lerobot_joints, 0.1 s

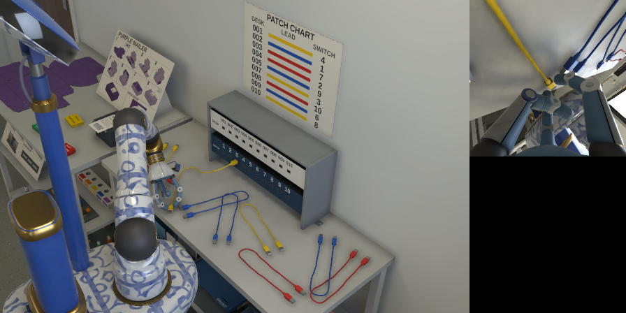R joints -67 57 -8 79 -9 82 159, 303 330 12, -6 -64 -76, -6 -76 64, 30, tips 0 28 101, 18 10 145, -18 10 145. Torso joints 498. Base. Camera -284 -1021 1291, 43 68 -59, 85 -53 0
{"j1.pos": -67.2, "j2.pos": 57.3, "j3.pos": -7.9, "j4.pos": 78.7, "j5.pos": -8.7, "j6.pos": 81.5, "j7.pos": 159.4, "grip.pos": 21, "thumb_x.pos": 0.0, "thumb_y.pos": 28.2, "thumb_z.pos": 101.4, "index_x.pos": 18.2, "index_y.pos": 10.0, "index_z.pos": 144.7, "middle_x.pos": -18.3, "middle_y.pos": 9.5, "middle_z.pos": 144.6, "t1.pos": 497.9, "forward.pos": 0.0, "left.pos": 0.0, "turn_left.pos": 0.0}

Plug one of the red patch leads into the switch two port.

{"j1.pos": -67.2, "j2.pos": 57.3, "j3.pos": -7.9, "j4.pos": 78.7, "j5.pos": -8.7, "j6.pos": 81.5, "j7.pos": 159.4, "grip.pos": 22, "thumb_x.pos": 0.0, "thumb_y.pos": 28.7, "thumb_z.pos": 102.3, "index_x.pos": 18.3, "index_y.pos": 10.2, "index_z.pos": 146.8, "middle_x.pos": -18.2, "middle_y.pos": 10.5, "middle_z.pos": 146.8, "t1.pos": 497.9, "forward.pos": 0.1, "left.pos": 0.0, "turn_left.pos": 0.0}
